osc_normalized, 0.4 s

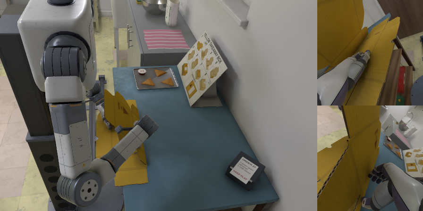R 292 -79 872, 0 0 -100, 0 100 0, 54, tips 15 13 124, 21 84 126, 4 80 125, -12 81 122, -27 83 109. L 169 110 761, 19 -20 -96, -62 73 -27, 30, tips 56 -104 74, 27 -143 97, 4 -154 101, -18 -145 98, -40 -123 85. Base. Camera 196 -828 1761, 17 73 -67, 99 -15 8

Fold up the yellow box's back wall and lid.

[0.090, -0.443, 0.177, 0.000, 0.000, 0.000, -0.09, 0.000, 0.000, 0.000, 0.001, -0.010, 0.002, 0.000, 0.000, 0.000, 0.000, 0.000, 0.000, 0.000, 0.000, 0.000, 0.000, 0.000, 0.000, 0.000, 0.000, 0.000, 0.69, 0.000, 0.000, 0.000, 0.000, 0.000, 0.000, 0.000, 0.000, 0.000, 0.000, 0.000, 0.000, 0.000, 0.000, 0.000, 0.000, 0.000, 0.000]
